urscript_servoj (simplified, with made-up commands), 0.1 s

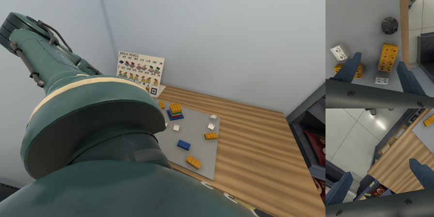R joints 112 35 -80 113 -63 103 -97, 346 -102 388, 0 0 -100, 0 100 0, 110. L joints 48 119 -101 133 68 -42 126, 133 453 64, 0 0 -100, -97 -24 1, 70. Torso joints 500. Base. Head 60 43. Camera 70 72 572, 36 63 -69, 87 -50 0
right: servoj([1.9605, 0.6035, -1.3898, 1.9745, -1.1057, 1.7978, -1.6866])
right: rq_move(0)
left: servoj([0.8314, 2.0779, -1.7647, 2.3221, 1.1887, -0.7254, 2.1925])
left: rq_move(94)
set_torso([0.500])
set_base([0.000, 0.000, 0.0000])
set_head([1.0500, 0.7569])

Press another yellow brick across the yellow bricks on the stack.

right: servoj([1.9602, 0.6025, -1.3904, 1.9733, -1.1068, 1.7977, -1.6872])
left: servoj([0.8216, 2.0880, -1.8331, 2.3247, 1.1214, -0.6722, 2.2446])
set_base([0.000, 0.000, 0.0003])
set_head([1.0478, 0.7568])
